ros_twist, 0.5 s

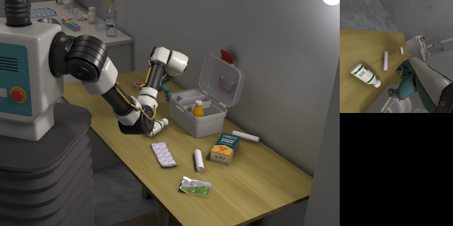R 581 -256 151, 32 -13 -94, 38 93 0, 35, tips 15 12 124, 15 81 125, 6 43 74, -10 40 66, -22 40 59. Camera -1107 -666 965, 87 19 -46, 23 -97 4

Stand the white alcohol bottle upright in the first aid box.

twist: {linear: {x: 0.004, y: -0.002, z: -0.045}, angular: {x: 0.00, y: 0.00, z: 0.00}}
gripper: {position: 0.027}
thumb: {thumb_x: 0.001, thumb_y: 0.011, thumb_z: 0.000}
index: {index_x: 0.001, index_y: -0.010, index_z: 0.000}
middle: {middle_x: 0.000, middle_y: 0.000, middle_z: 0.000}
ring: {ring_x: 0.000, ring_y: 0.000, ring_z: 0.000}
little: {little_x: 0.000, little_y: 0.000, little_z: 0.000}
